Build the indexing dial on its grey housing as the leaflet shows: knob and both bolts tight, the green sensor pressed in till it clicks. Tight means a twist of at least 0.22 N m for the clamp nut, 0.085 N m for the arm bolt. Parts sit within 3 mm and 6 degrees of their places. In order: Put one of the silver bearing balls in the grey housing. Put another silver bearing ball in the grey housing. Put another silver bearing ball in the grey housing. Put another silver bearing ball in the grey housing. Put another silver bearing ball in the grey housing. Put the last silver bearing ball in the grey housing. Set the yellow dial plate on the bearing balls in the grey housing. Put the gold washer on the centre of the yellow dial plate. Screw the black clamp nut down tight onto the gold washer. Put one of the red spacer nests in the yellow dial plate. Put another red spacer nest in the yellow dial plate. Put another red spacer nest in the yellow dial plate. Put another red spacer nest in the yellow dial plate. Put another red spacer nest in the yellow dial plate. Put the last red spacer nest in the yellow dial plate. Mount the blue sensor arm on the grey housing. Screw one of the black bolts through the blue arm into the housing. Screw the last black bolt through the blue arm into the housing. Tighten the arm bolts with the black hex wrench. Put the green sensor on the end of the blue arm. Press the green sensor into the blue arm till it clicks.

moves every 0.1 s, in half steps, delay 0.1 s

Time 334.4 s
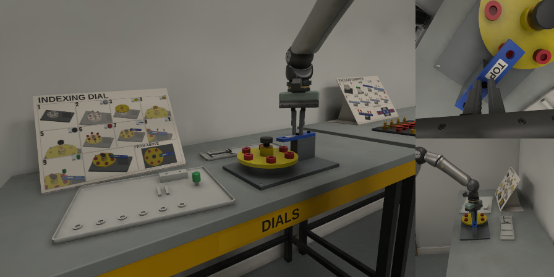C513 R571541427500600500409500541009e584439348

R498500501500608500500
R498500501500610500500e461516488
R498500501500610500500
R498500501499610498500
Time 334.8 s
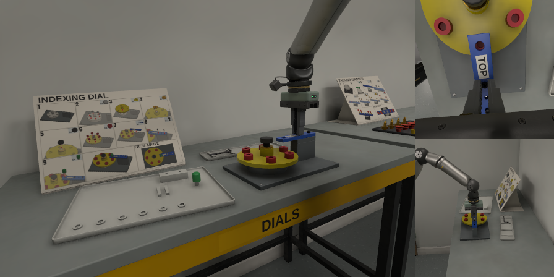C513 R571541427500600500477500597009e576443345

R498500501500610500500e459522489
R498500501500610500500
R498502501500610500500
R498502501500610500500e460528491
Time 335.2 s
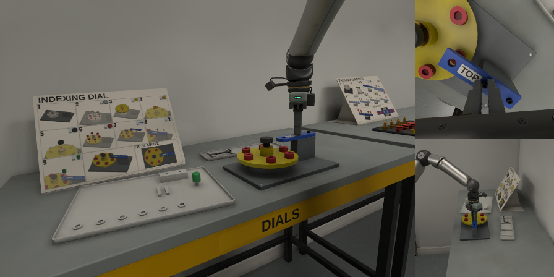C513 R571541427500600500548500588009e570446344

R498502501500610500500
R498502501500610500500
R498502501500608500500e458536493
R498502501500608500500
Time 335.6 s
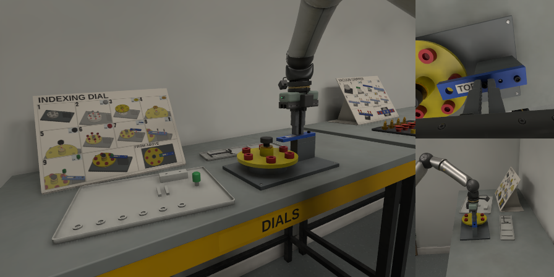C513 R571541427500600500597500523009e562452342

R498502501499610498500
R498502501500608500500e463540496
R498502501502608499500
R500502500500610500500
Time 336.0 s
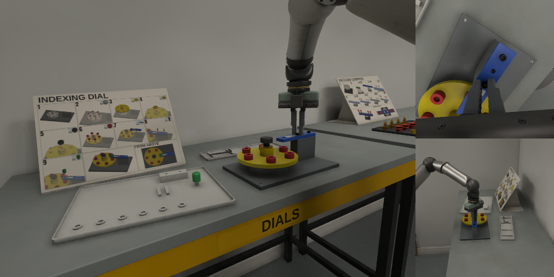C513 R571541427500600500577500436009e552463340

R500502500500610500500e471542500
R500502500500608500500
R500502500500608500500e475542501
R500502500500610500500
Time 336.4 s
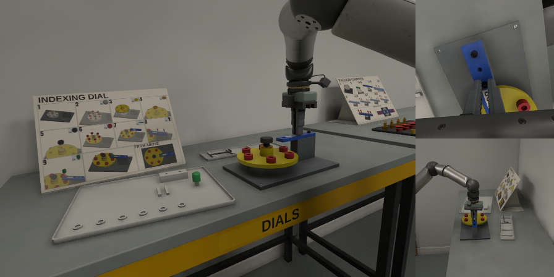C513 R571541427500600500504500400009e546471341

R500502500500608500500e478540502
R500502500500584500500
R500502500500542500500
hold
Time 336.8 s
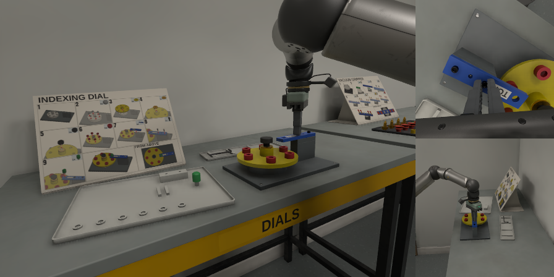C513 R571541427500600500448500415008e543477341

hold
R500502500500500500510
hold
hold
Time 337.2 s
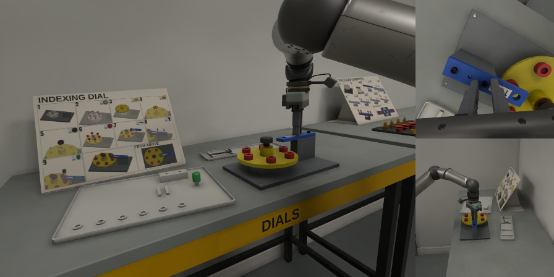C513 R571541427500600500447500415018e543477341

R502500499
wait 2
R500492500
R498484501500498500500
R486478510504492505500
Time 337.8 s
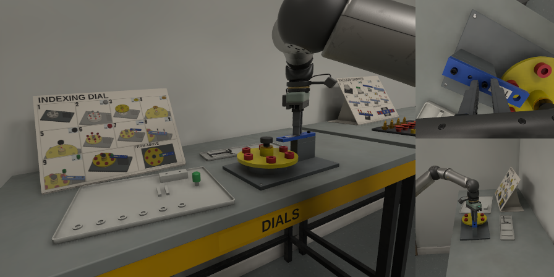C513 R571540427500600500447500415018e543477341

R469478522508484514500
R448488536511476524500e517478510
R434502546516470533500e521482521
R425510551515466537500e524484531
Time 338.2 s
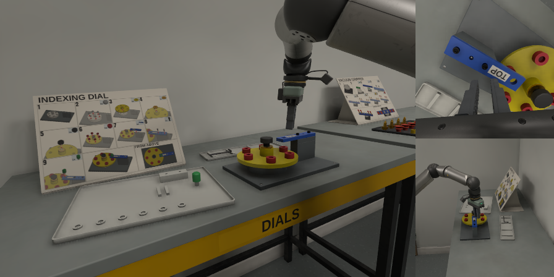C513 R562536433486599506460500408018e547472343

R425512549513464538500e529486542
R424518547511464538500e530496554
R424520547508466541500e532506561
R424522547506466542500e536518573
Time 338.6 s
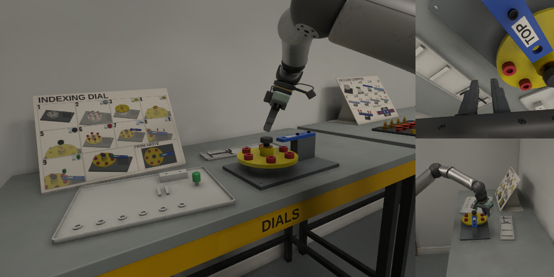C513 R548539442461592507483500402018e551471351

R427524544504464541500e535534577
R427528542500464542500
R427532542495464541503
R435532540495468539500
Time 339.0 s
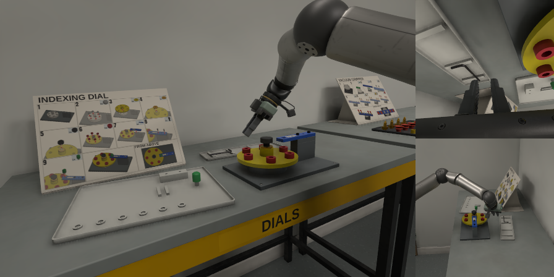C513 R529545452432573491513500401018e562482373

R443530533494472535500
R457524523493478527500
R472516517495486518500
R486508508499494511500
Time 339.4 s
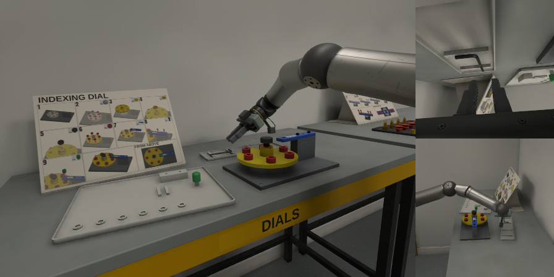C513 R518551459421556473532500405021e572497388

R496504501499498504500
hold
hold
hold
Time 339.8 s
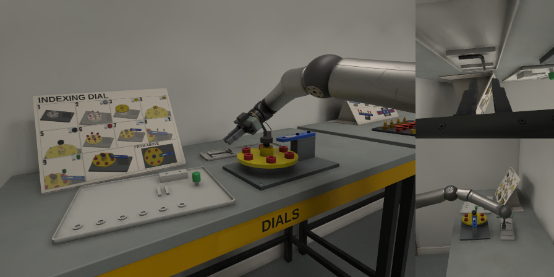C513 R517551459420553471534500406021e572498389

hold
R498518501
R496538499
R496548499e494530500
R496542499
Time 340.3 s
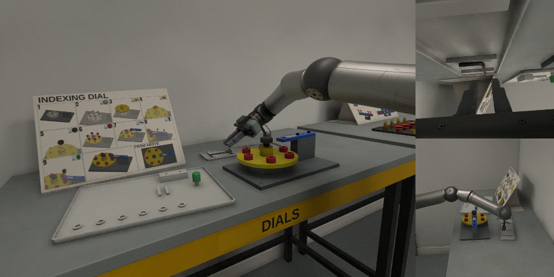C513 R516556459420553471534500406021e572500389

R498526499
hold
hold
R500500500500500500479
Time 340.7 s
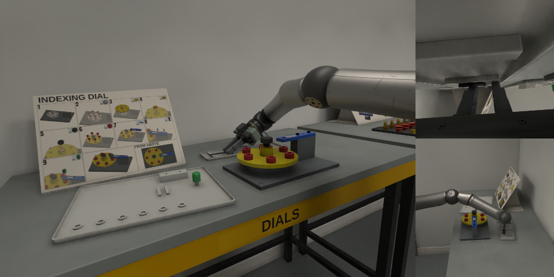C513 R516561459420553471534500406021e572504389

hold
hold
hold
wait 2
R500490500
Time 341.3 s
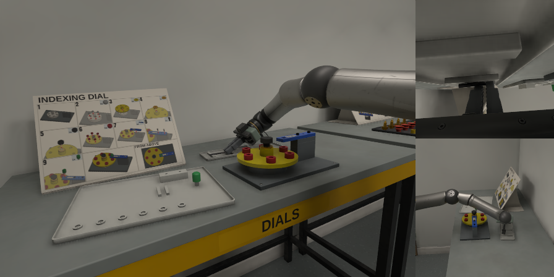C513 R516561459420553471534500406005e572504389

R502478499
R508466493502498493500
R517460487506494486500
R531454476510486476500
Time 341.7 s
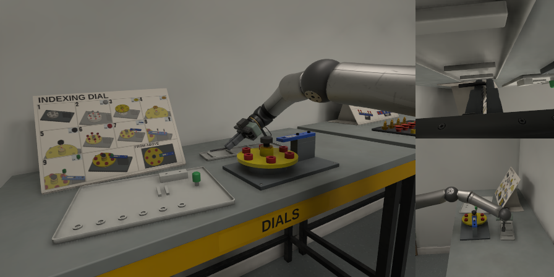C513 R518555457423558471536501407005e570498387

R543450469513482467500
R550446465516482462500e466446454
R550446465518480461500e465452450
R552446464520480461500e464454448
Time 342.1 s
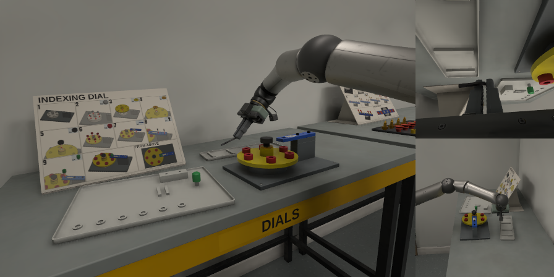C513 R528543450445578471548501412005e564486378

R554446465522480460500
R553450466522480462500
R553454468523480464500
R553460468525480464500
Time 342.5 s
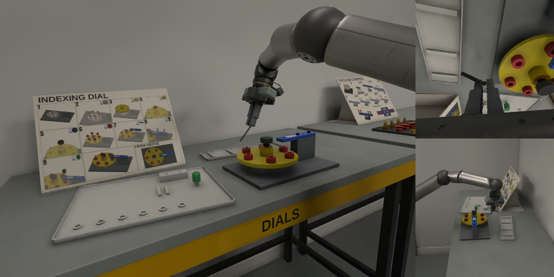C513 R539533444469593479559501419006e558479368

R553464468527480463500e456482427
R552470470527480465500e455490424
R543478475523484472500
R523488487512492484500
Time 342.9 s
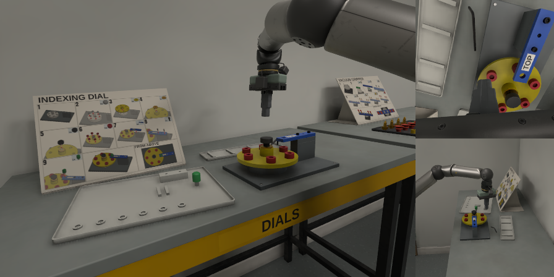C513 R550526438495600496570501428000e550474352

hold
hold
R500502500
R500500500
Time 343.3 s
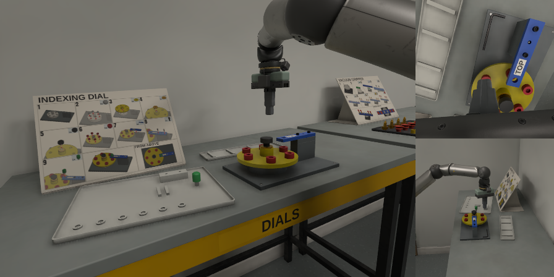C513 R552525437499600499571500430000e548473347

R500500500500500500510
R505512503501504502507
R512528507499510502500
R520550513497516503506
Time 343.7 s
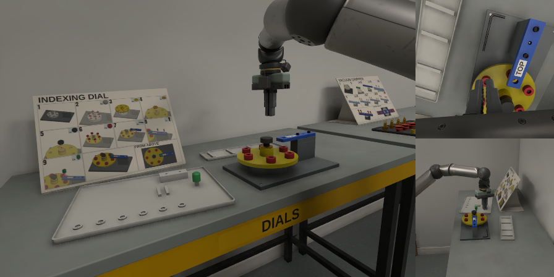C513 R553527437498600499570501428004e548474347

R528568519495522506511
R533576522495524506500e500536535
R531576520495524506500e502536535
R523560516497520505500e503528526
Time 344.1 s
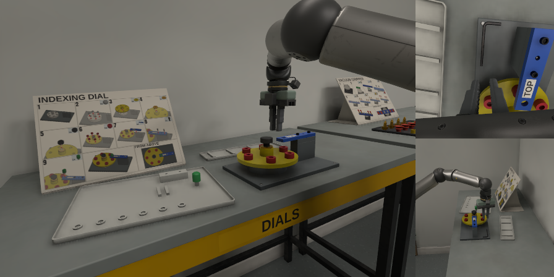C513 R560544442494600496555500417015e548481355

R518540511499514504500e503520518
R510520505
R502508501500502500500
hold
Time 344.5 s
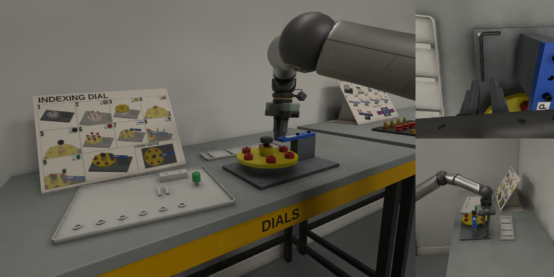C513 R562550443492600495550500413015e548484358

hold
R503504503501500498500
R510512507504502493500
R518522511507504488500
R523526514510506483500
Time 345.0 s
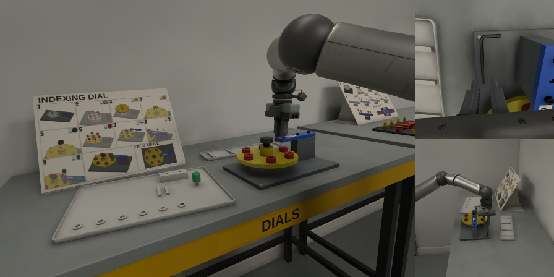C513 R563551444494600497549500413015e548485358

R526530517509506481500
R523530516510506483500
R517530510505504488500
R507526502
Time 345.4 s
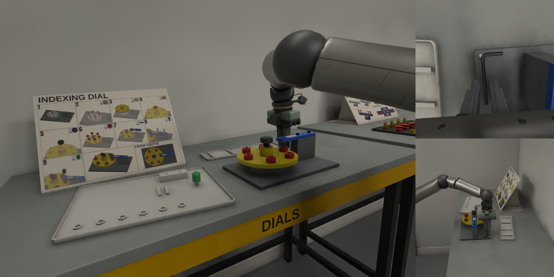C513 R569558448508600504545500411015e545493357

hold
R500504500502500499500
R500500500502500499485
hold
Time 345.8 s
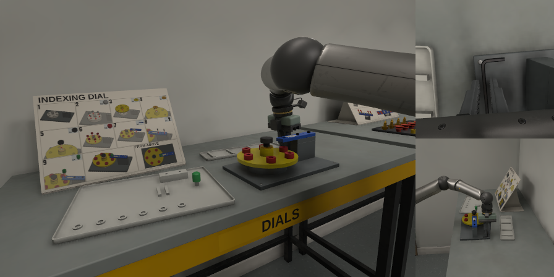C513 R569561448510599505545500410015e544494357

hold
hold
hold
hold
